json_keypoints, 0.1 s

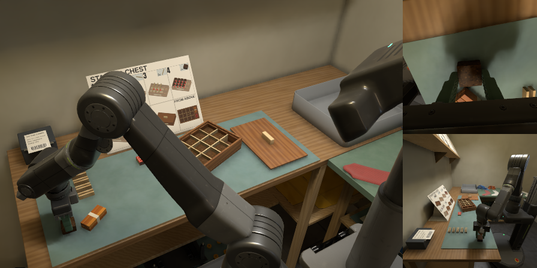R 482 358 880, -1 0 -100, 100 -10 -1, 39. Base. Camera -312 363 1741, 69 -40 -60, -48 -88 2
{"arm": {"points": [482.8, 358.5, 999.5, 452.8, 361.2, 879.7, 511.5, 355.5, 879.4]}, "base": [0.0, 0.0, 0.000]}

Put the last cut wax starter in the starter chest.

{"arm": {"points": [482.4, 357.6, 1012.6, 457.4, 359.8, 892.7, 506.2, 355.1, 892.4]}}
